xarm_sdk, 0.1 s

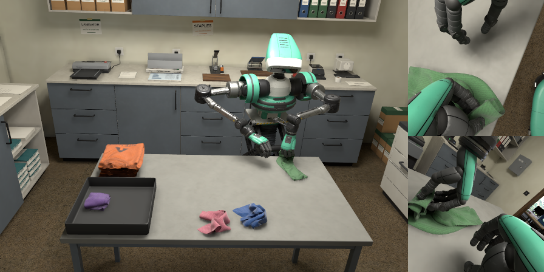R 473 -236 60, 28 20 -94, 75 57 35, 26, tips 15 27 124, 21 67 125, 4 67 125, -13 68 121, -27 70 110. L 446 -87 45, -38 36 -85, -60 60 53, 3, tips 16 -40 123, 20 -59 125, 3 -58 125, -13 -52 122, -28 -55 109. Base. Camera 2064 -1026 1012, -87 23 -44, 24 97 3
right.set_servo_cartesian([473.4, -235.6, 59.8, 159.8, 0.3, 127.2])
right.set_gripper_position(228)
right.move_thumb(15.1, 26.6, 124.1)
right.move_index(20.9, 67.2, 125.3)
right.move_middle(3.9, 67.4, 125.3)
right.move_ring(-12.6, 68.0, 121.5)
right.move_little(-27.4, 70.1, 109.6)
left.set_servo_cartesian([446.3, -87.1, 44.8, 148.3, -0.4, -134.6])
left.set_gripper_position(25)
left.move_thumb(16.1, -40.3, 123.1)
left.move_index(19.8, -58.5, 125.2)
left.move_middle(3.3, -57.7, 124.9)
left.move_ring(-12.8, -52.4, 121.8)
left.move_little(-27.8, -54.8, 109.5)
base.move(0.0, 0.0, 0.0)

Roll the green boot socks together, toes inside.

right.set_servo_cartesian([473.4, -235.6, 59.8, 159.7, 0.3, 127.2])
right.set_gripper_position(226)
right.move_thumb(15.2, 26.9, 124.4)
right.move_index(20.9, 66.6, 125.5)
right.move_middle(3.9, 67.3, 125.3)
right.move_ring(-12.6, 67.9, 121.5)
right.move_little(-27.4, 70.0, 109.6)
left.set_servo_cartesian([448.6, -89.2, 35.8, 142.0, -0.3, -134.5])
left.set_gripper_position(0)
left.move_thumb(19.0, -66.2, 110.6)
left.move_index(19.7, -41.5, 118.4)
left.move_middle(4.0, -50.0, 121.0)
left.move_ring(-12.8, -52.5, 121.7)
left.move_little(-27.7, -54.3, 109.5)
base.move(-0.1, 0.0, 0.0)
